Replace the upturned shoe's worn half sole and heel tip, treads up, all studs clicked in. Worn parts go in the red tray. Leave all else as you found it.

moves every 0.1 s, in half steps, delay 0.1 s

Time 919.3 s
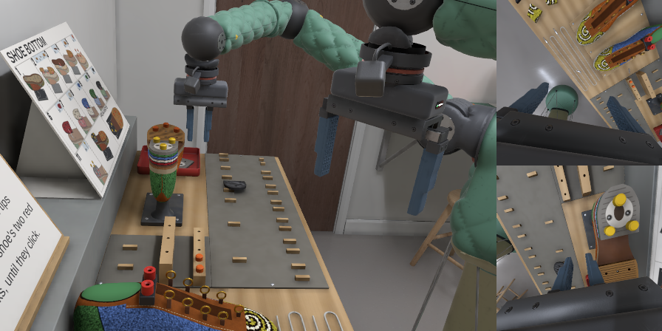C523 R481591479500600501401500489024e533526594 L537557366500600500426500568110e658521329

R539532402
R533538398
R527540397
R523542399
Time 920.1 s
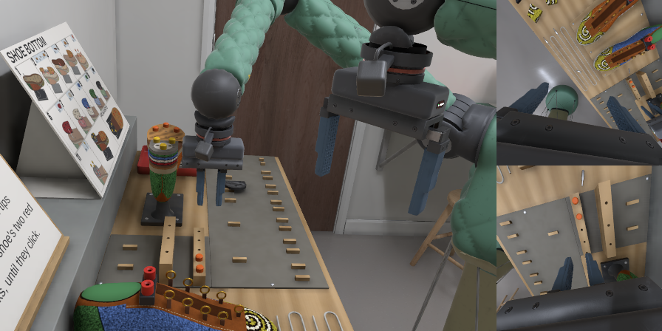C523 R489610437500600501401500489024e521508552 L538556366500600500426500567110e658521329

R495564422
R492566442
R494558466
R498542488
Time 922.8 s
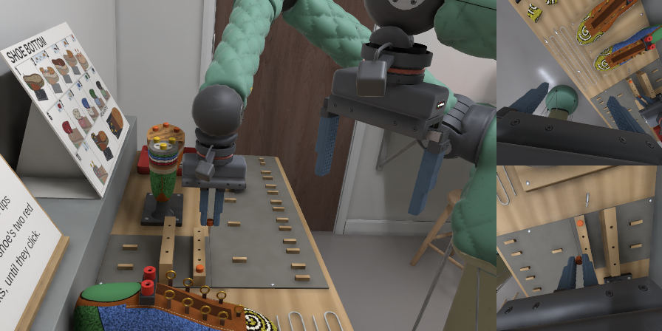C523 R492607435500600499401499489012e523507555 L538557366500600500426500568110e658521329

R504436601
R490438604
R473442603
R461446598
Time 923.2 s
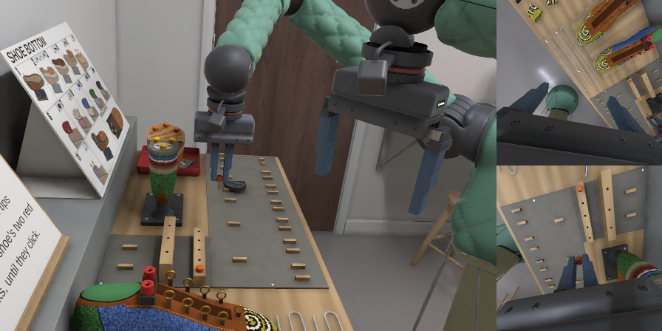C523 R492594456500600499401500489012e529514578 L538556366500600500426500567110e658521329

R448452596
R437456593e508550552
R426462586
R419468582
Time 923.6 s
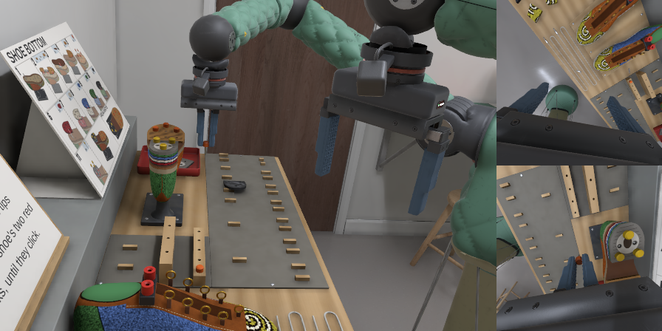C523 R480585475500600499401500489012e533525592 L538556366500600500426500567110e658521329

R411474576
R405482572
R412494559
R423508547
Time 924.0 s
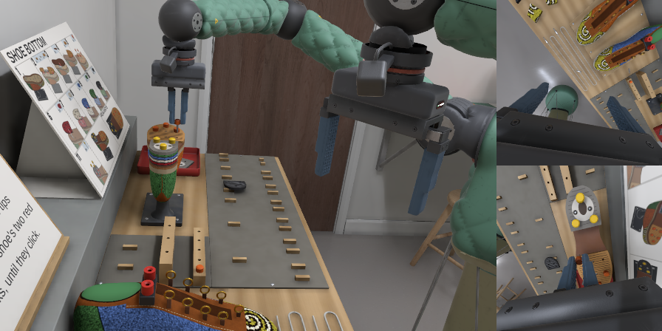C523 R461581490501600499401500489012e533530595 L538556366500600500426500567110e658521329

R451520530
R481526512
R499518504
hold
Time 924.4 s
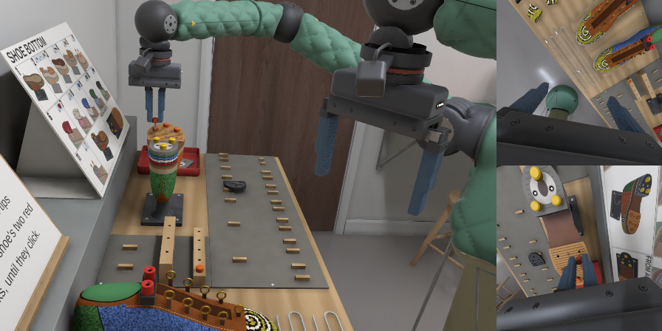C523 R452586495500600500401500489012e531532595 L537557366500600500426500567110e658521328

hold
R503496501
hold
R503500501
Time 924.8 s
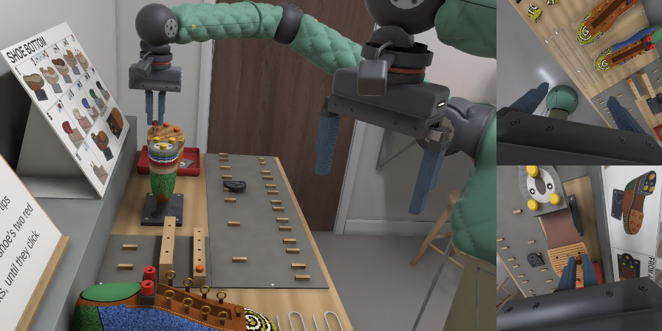C523 R452587495500600500401500489012e531532595 L538556366500600500426500567110e658521329

R504504501
R504508501
R504508501
R503508501
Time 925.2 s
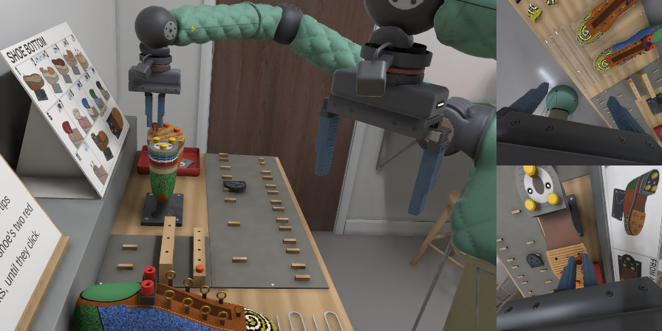C523 R452589495500600500401500489012e531533595 L538556366500600500426500567110e658521329

R504508501
R504504501
hold
hold
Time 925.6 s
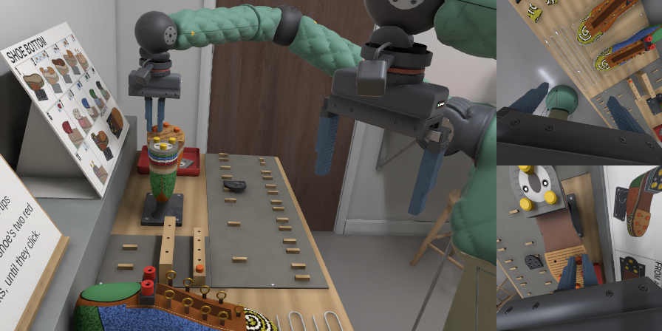C523 R452590495500600500401500489012e531534595 L538556366500600500426500567110e658521329

hold
hold
R505496503
hold
R505496503
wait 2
R504506501
R504516501
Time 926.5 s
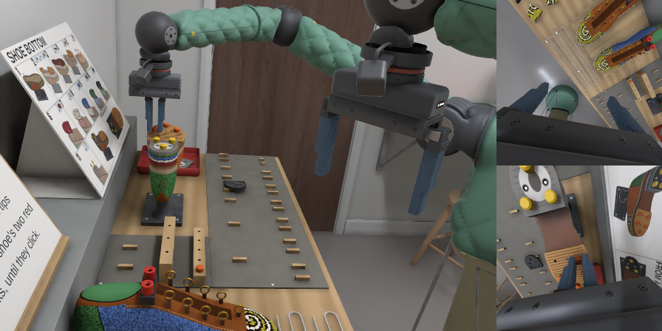C523 R452591495500600500401500489012e531534595 L538556366500600500426500567110e658521329

R505520503
R505516503
R505514503
hold
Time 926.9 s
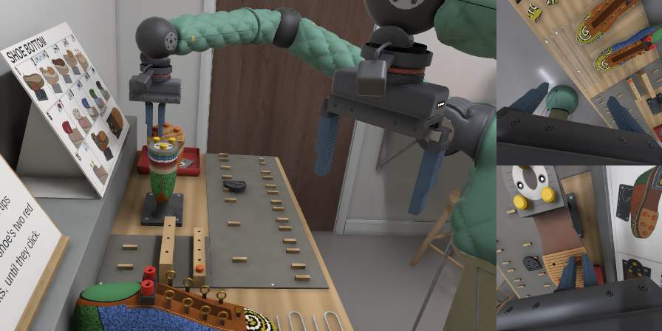C523 R452593495499600500401499489012e531536596 L538556366500600500426500567110e658521329

R505502503
R505492503
R505490503
hold
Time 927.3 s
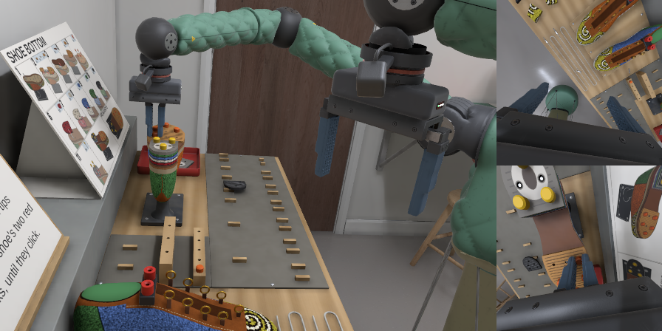C523 R452594495500600500401500489012e531536596 L537557366500600500426500567110e658521329

hold
R505492503
R505494503500500500512
hold
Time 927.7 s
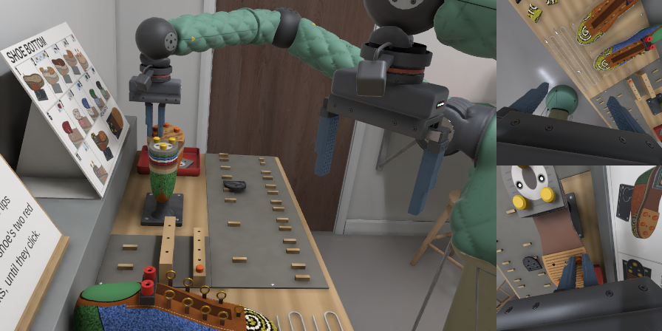C523 R452594495500600500401500489012e531536596 L538556366500600500426500567110e658521328

hold
R503498501
R503496501
R504480501
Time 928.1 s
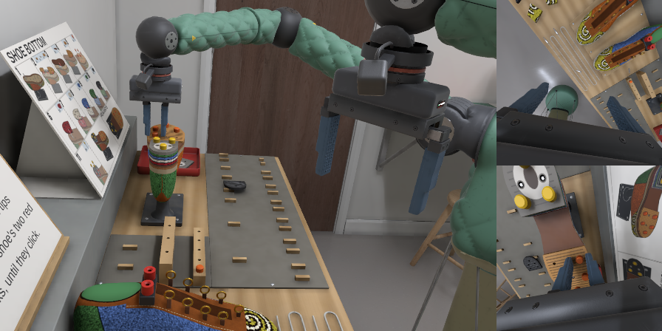C523 R452593495500600500401500489024e531535596 L538556366500600500426500567110e658521329

R507460496
R518444471
R531442444
R541452422
